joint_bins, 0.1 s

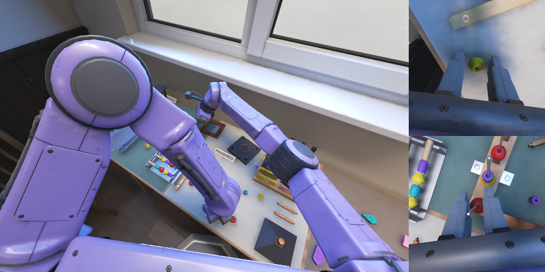R joints 75 -6 110 39 63 88 -82, 604 122 80, -5 50 -87, 100 9 0, 21. L joints 136 -16 50 125 -53 -32 -32, 255 -22 15, 0 0 -100, 58 -82 0, 33. Torso joints 676. Base. Head 7 52. Camera 125 9 625, 61 8 -79, 12 -99 0

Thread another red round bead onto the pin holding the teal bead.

128 128 128 128 128 128 128 83 128 128 128 128 128 128 128 0 128 128 128 128 128 128
